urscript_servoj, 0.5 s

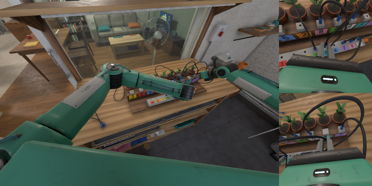R joints 72 60 -76 90 78 -44 5, 748 -363 138, 63 30 -72, 43 -90 -1, 11. L joints 83 -8 -102 83 41 -86 102, 614 -182 91, 69 4 -73, 6 -100 0, 11. Torso joints 690. Base. Head 6 49. Camera 134 6 598, 65 8 -76, 11 -99 0
servoj([1.2546, 1.0405, -1.3289, 1.5628, 1.3562, -0.7649, 0.0894]) # right
rq_move(230) # right
servoj([1.4533, -0.1406, -1.7749, 1.4471, 0.7140, -1.4933, 1.7756]) # left
rq_move(229) # left
set_torso([0.690])
set_base([0.000, 0.000, 0.0000])
set_head([0.1134, 0.8538])

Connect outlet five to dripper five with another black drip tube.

servoj([1.2707, 0.9158, -1.3159, 1.4155, 1.3564, -0.7790, 0.0530]) # right
rq_move(255) # right
servoj([1.4534, -0.1414, -1.7750, 1.4481, 0.7134, -1.4947, 1.7768]) # left
rq_move(254) # left
set_base([0.000, 0.000, 0.0002])
set_head([0.1148, 0.8533])
